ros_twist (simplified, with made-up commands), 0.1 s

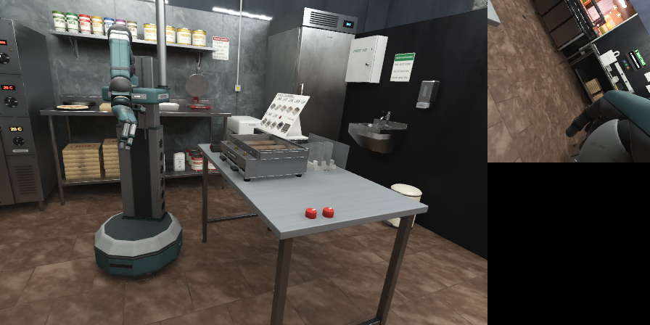R 756 319 989, 30 -9 -95, 75 64 18, 39, tips 15 10 124, 15 83 125, 6 44 74. Base. Camera 1575 733 1205, -96 -2 -29, -4 100 6

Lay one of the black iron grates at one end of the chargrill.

twist: {linear: {x: 0.000, y: 0.000, z: 0.000}, angular: {x: 0.00, y: 0.00, z: 0.00}}
gripper: {position: 0.039}
thumb: {thumb_x: 0.000, thumb_y: 0.000, thumb_z: 0.000}
index: {index_x: 0.000, index_y: 0.000, index_z: 0.000}
middle: {middle_x: 0.000, middle_y: 0.000, middle_z: 0.000}
cmd_vel: {linear: {x: -0.320, y: 0.002}, angular: {z: -0.12}}
